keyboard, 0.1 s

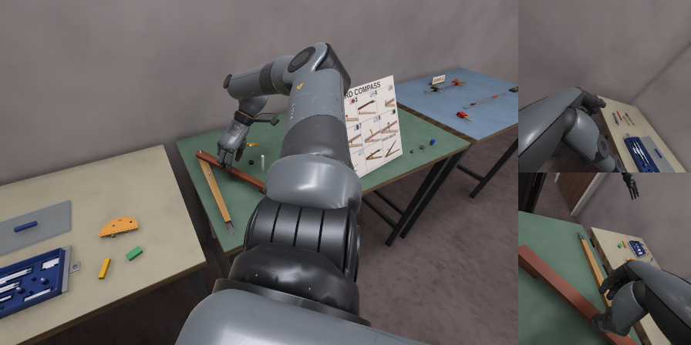R -88 510 626, -15 98 9, -57 -1 -82, 35, tips 16 21 124, 26 72 125, 6 72 125, -13 40 67. L -424 384 -124, -30 30 91, 94 -7 33, 96, tips 17 13 122, 29 -106 123, 6 -107 125, -18 -107 121. Base. Head -74 42. Camera 581, 0 66 75, 100 0 0

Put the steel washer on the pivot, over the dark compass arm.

R> a5 r2 s6 e1
